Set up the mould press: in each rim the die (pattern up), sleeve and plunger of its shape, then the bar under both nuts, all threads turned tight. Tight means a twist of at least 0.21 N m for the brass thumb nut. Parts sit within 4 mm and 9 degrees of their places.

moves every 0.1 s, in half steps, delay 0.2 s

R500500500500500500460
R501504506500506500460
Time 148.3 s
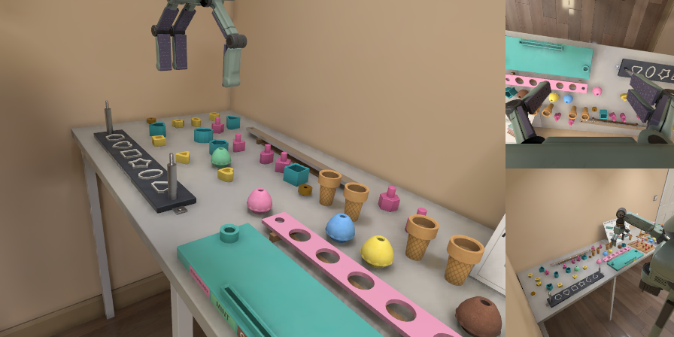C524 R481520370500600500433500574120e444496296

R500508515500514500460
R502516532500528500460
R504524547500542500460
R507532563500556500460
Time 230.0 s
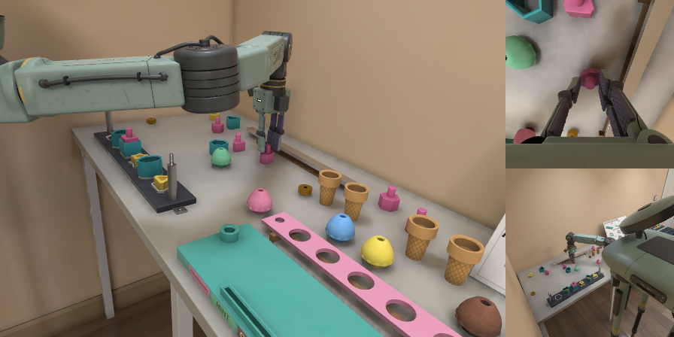C524 R513578472499600500577501564031e482523388

R500500500500500500468
hold
hold
hold
hold
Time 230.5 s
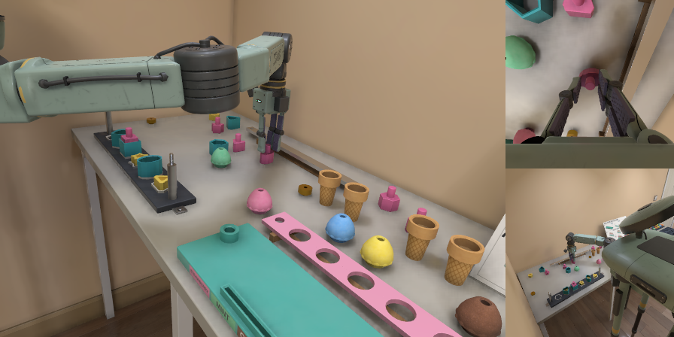C524 R513579472499600500577500564026e482523388

hold
hold
hold
hold
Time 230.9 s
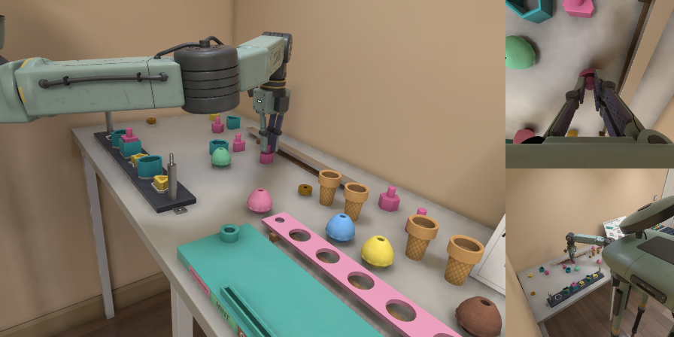C524 R513579472499600500577501564014e482523388

hold
R500488500
R497472499
R490450495
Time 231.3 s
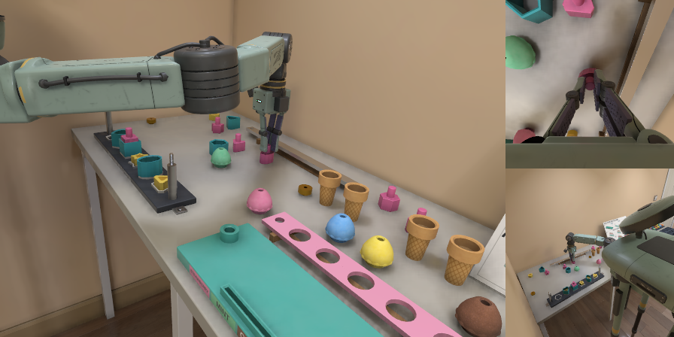C524 R513579472499600500577501564013e482523388

R474436486500502500500
R448432471500506500500
R424436458500508500500
R408446449498510501500
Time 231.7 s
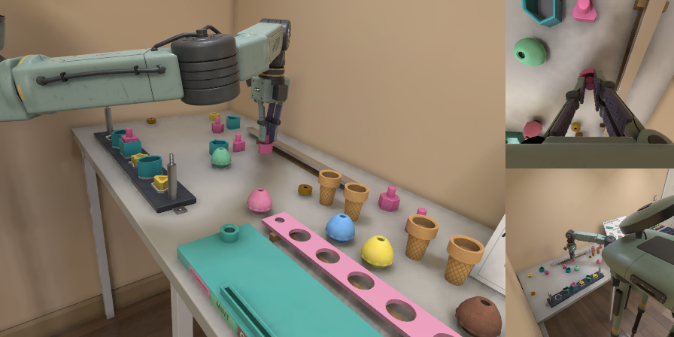C524 R511570471500600500577500563013e481518386

R402458446499510503500
R395468443499512503500
R394476442499512503500e485488439
R391480441499512503500
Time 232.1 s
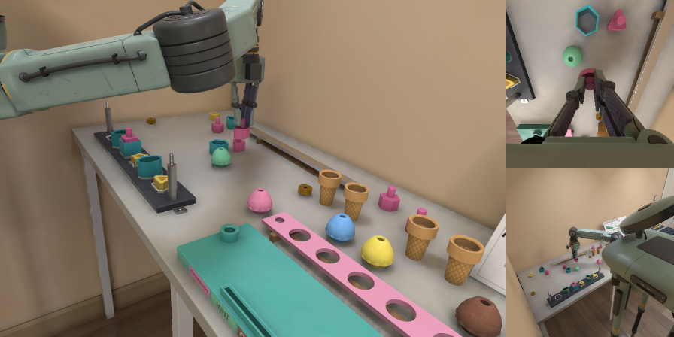C524 R493558461501600500581499558013e479511373

R393486443499510503500
R393492443499510503500
R394496442499512503500
R401504445498512504500
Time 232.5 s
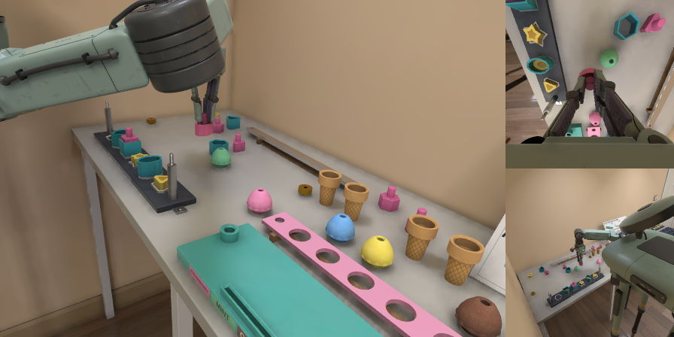C524 R470554449501600501586499551013e475508360

R412514451498510504500
R438528466499506503500
R461538480
R480536491499502503500
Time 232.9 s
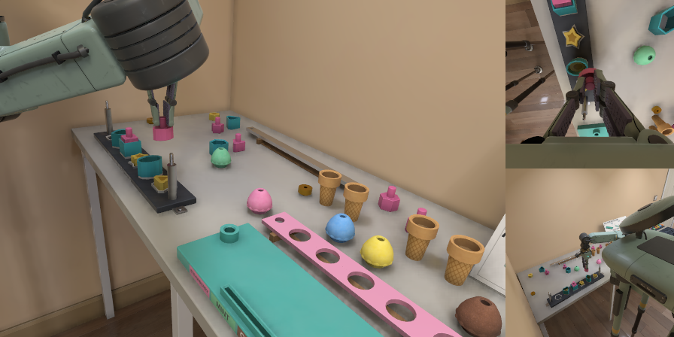C524 R450554437500600500590500544013e471506351

R493526500
R500512500
R500504500
hold
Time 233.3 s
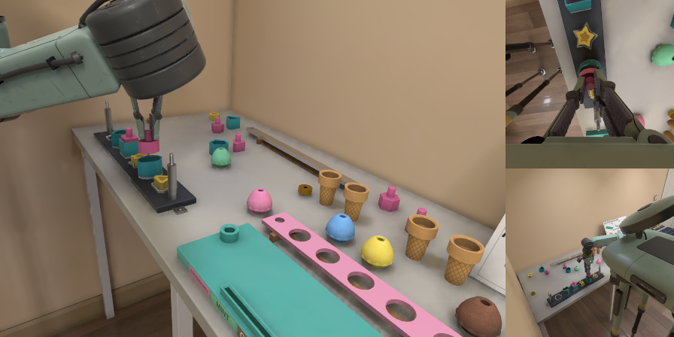C524 R445561435499600500590501543013e471508349

hold
R500500500
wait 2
R500512500500498500500
R500524500
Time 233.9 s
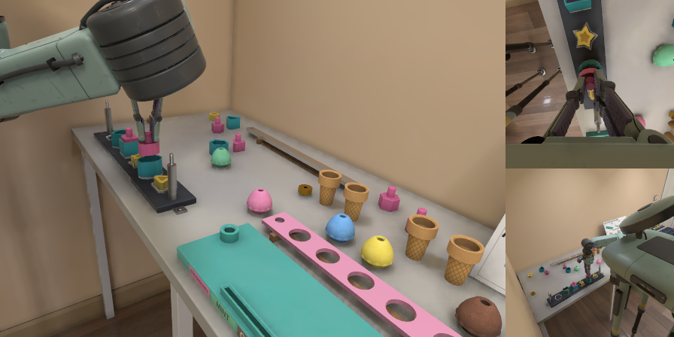C524 R445562435499600500590501543013e471508349

R500528500
R500526500
R500524500
R500520500
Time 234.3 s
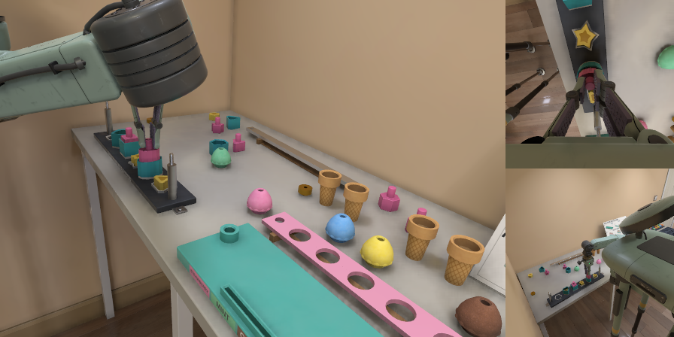C524 R445566435499600500590501543013e472510349

R500512500
R500504500
hold
hold
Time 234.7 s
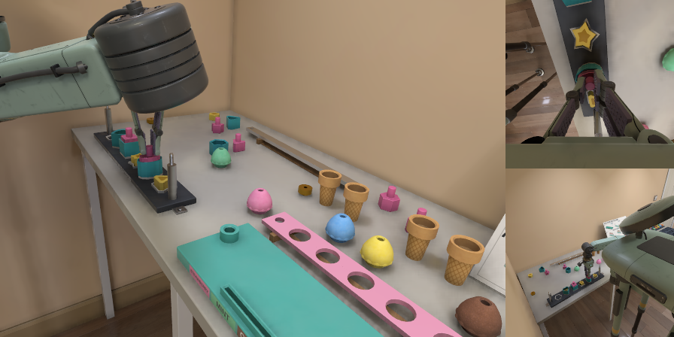C524 R445570435499600500590501544013e472512349

R500500500500498500511
hold
hold
hold
hold
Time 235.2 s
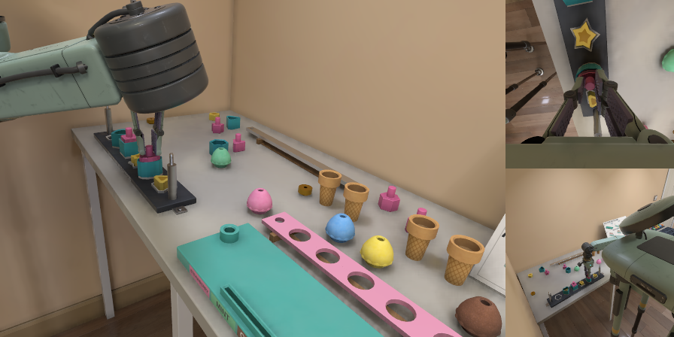C524 R445570435499600500590501544022e472512349

hold
R500494500
R500480500
R501464502
R502454506
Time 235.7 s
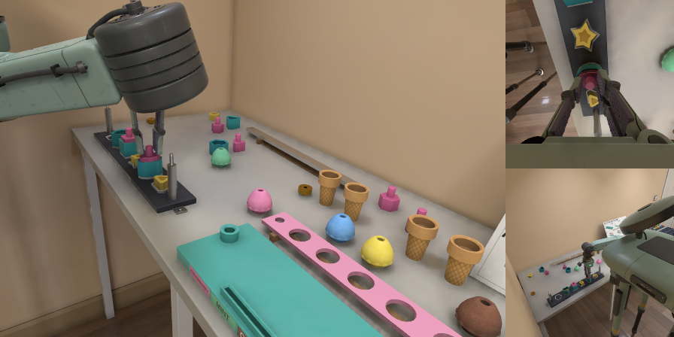C524 R445569435499600500590501544024e472511349

R504464521
R507480545
R511498562
R513508565
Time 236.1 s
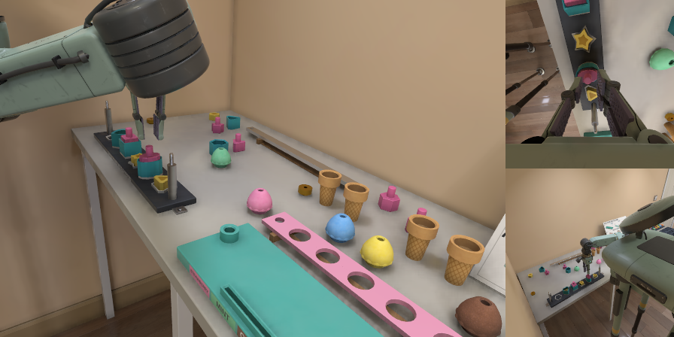C524 R445561438499600500590500544024e472508351

R511510555
R507508538
R504506521
hold
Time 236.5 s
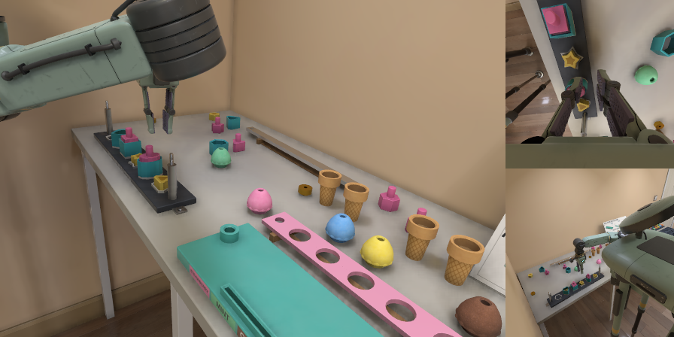C524 R447562450499600499590501544024e476506364

hold
R500500500
hold
B502502500
B509509500
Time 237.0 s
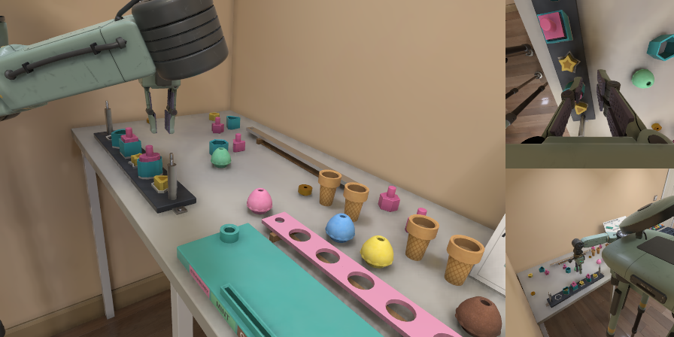C524 R448563452499600500590501544024e476506366

B519519500
B527528500
B533533500
B534535499
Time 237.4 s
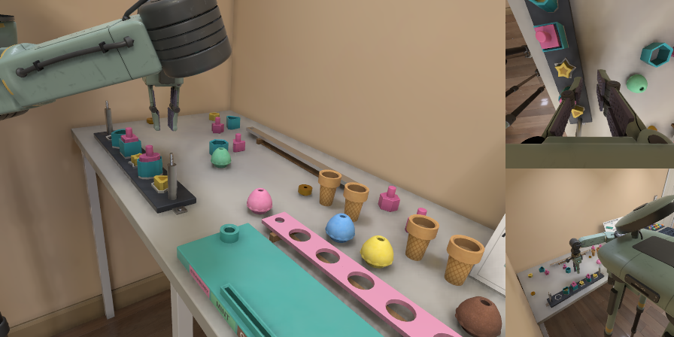C524 R449562459499600500590500544024e477506371

B532532499
B526527500
B518518500
B508508500
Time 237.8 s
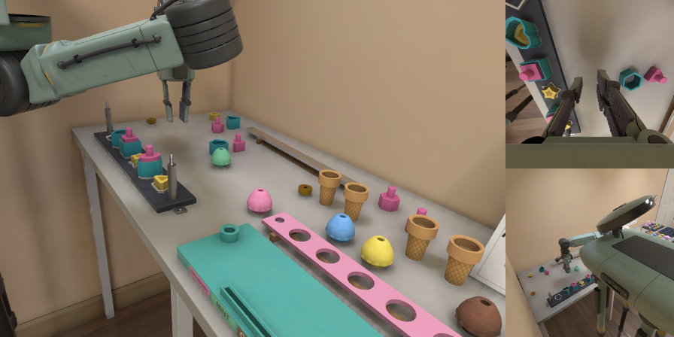C524 R453563478499600500590501544024e481506390

hold
hold
R502498515500492500526 B501501500
R506500536500482500500
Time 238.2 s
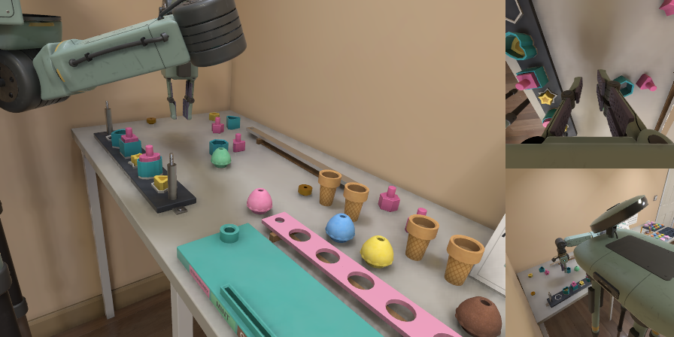C524 R453563483499600500590501544024e482506397

R511498562500468500500
R516494580500454500500
R520490606500440500500
R524492623500434500500
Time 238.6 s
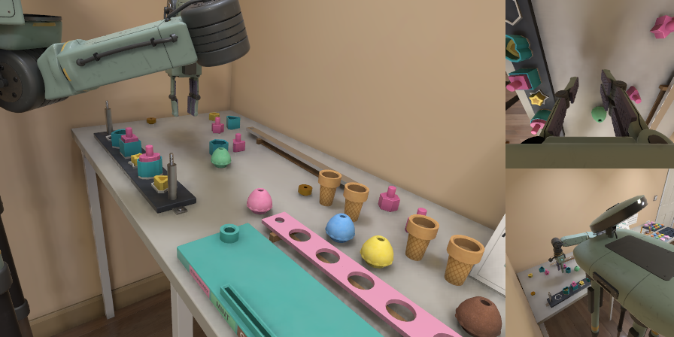C524 R455562492499600500581501559042e483507404

R526492630502430499500
R525492629502430499500
R524492631502426499500
R524494631502428499500
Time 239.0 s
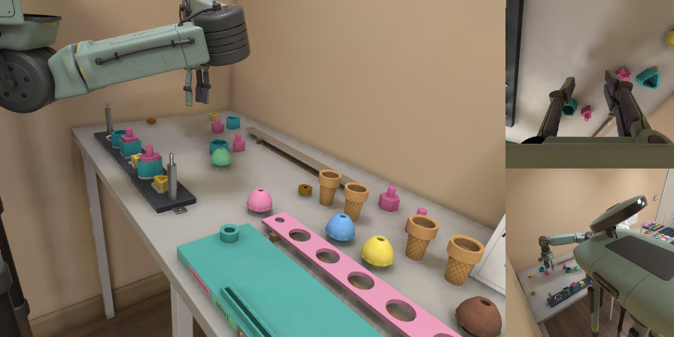C524 R460560517499600499545502589050e484510428

R526496630503428498500
R526500626503430498500
R522508621503432498500
R522516612503438498500
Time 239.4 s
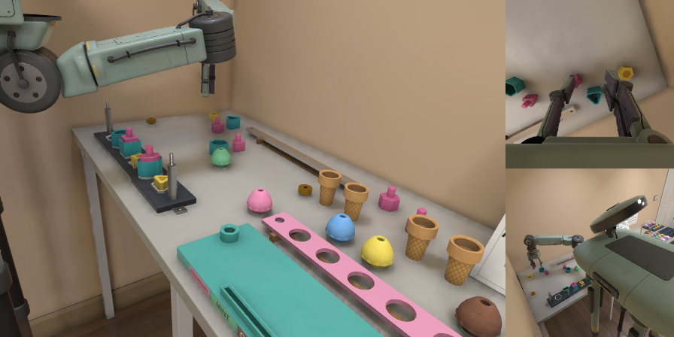C524 R465559544499600498494502600050e478513454

R518528584502456496500
R512538556502470496500
R506536527503484498500
R504526510
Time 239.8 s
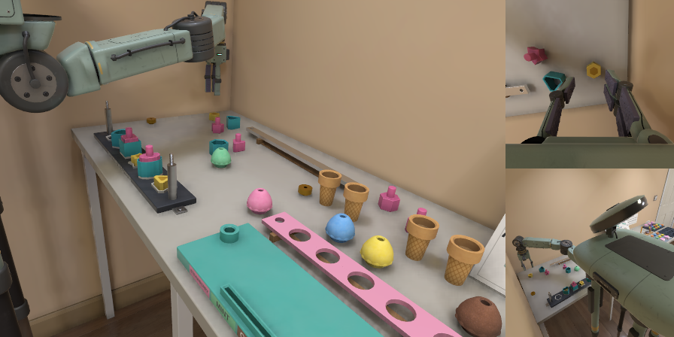C524 R469564565500600498457502590050e464516476

R501514502
hold
hold
hold
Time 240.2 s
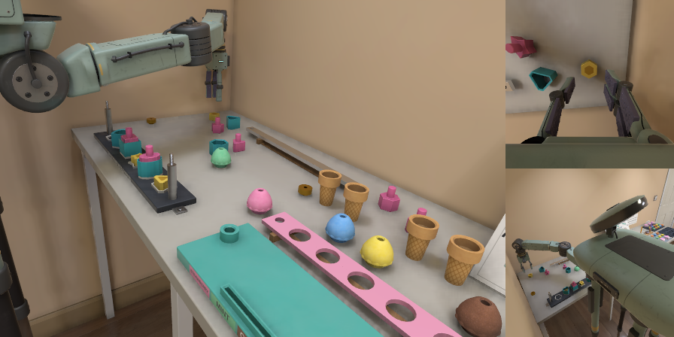C524 R470568567500600499453501588050e462519478

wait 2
R501512497
R498526494
R498538494
R497540495500502500500
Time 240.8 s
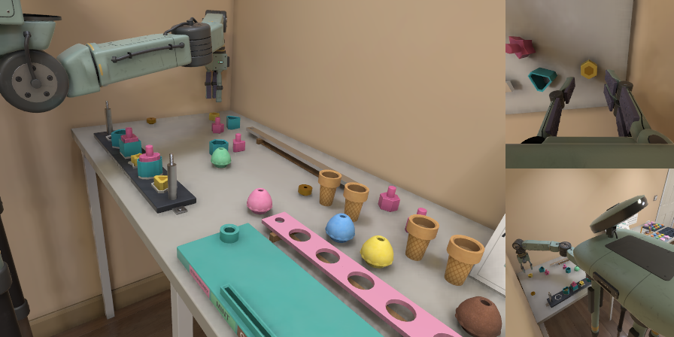C524 R469570567500600500453500588050e463519478

R498536497
R499526498
hold
hold
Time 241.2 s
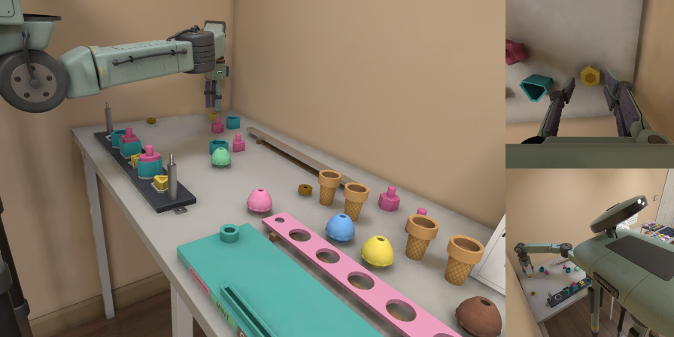C524 R469578566501600500453501588050e465523476

R500500500
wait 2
R501514502
R500526504500498500500
R499530503
